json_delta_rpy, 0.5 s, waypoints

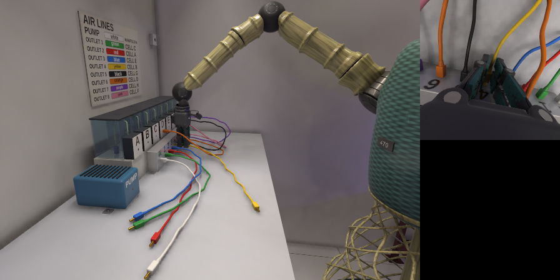R 812 -408 50, 0 -1 -100, 16 99 -1, 13. Base. Camera 689 629 379, 0 -96 -29, -100 0 1

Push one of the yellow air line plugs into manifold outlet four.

{"arm": {"position": {"x": 4.7, "y": -0.6, "z": -0.4}, "rotation": {"roll": -0.1, "pitch": -0.2, "yaw": 0.0}, "grip": 0.00}}
